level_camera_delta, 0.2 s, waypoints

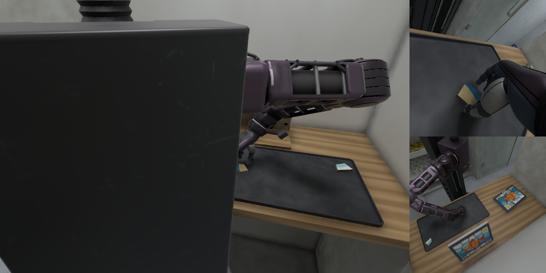R 117 458 618, -2 100 -1, -94 -2 -33, 30, tips 13 10 104, 12 68 106, 6 36 62, -8 34 55, -19 34 49. Base. Camera 1307, 0 50 87, 100 0 0

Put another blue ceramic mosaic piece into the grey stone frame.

R500509501500500500500t500500500i500500500m500500500r500500500l500500499 B500500500
